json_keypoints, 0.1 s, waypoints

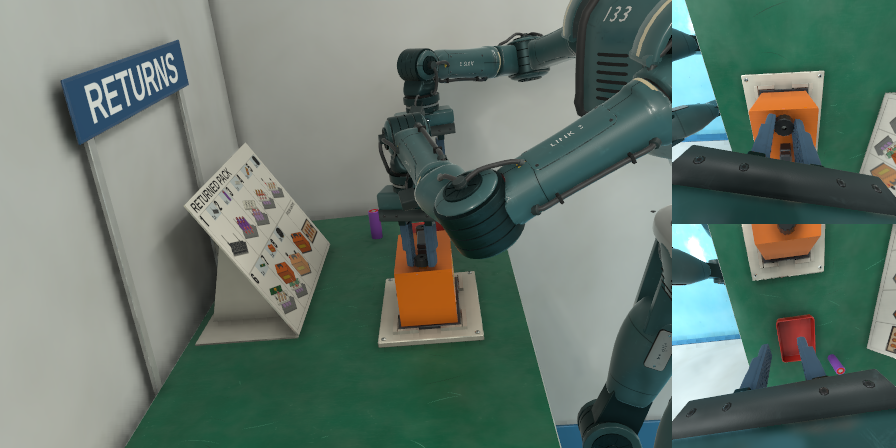R 391 -312 191, 0 0 -100, 99 11 0, 37. L 415 -22 130, 0 -1 -100, 96 -29 0, 25. Base. Camera 366 1053 593, 16 -93 -34, -98 -11 -15
{"right": {"points": [391.2, -312.6, 310.7, 362.9, -315.3, 190.7, 419.4, -309.3, 190.7]}, "left": {"points": [414.6, -21.3, 250.1, 435.9, -28.6, 130.2, 393.3, -15.8, 130.1]}, "base": [0.0, 0.0, 0.000]}

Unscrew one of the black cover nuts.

{"right": {"points": [391.5, -312.7, 310.5, 363.1, -315.4, 190.5, 419.6, -309.3, 190.5]}, "left": {"points": [415.8, -20.8, 251.0, 431.6, -28.6, 131.1, 399.8, -14.8, 131.0]}, "base": [0.7, 0.5, 0.000]}
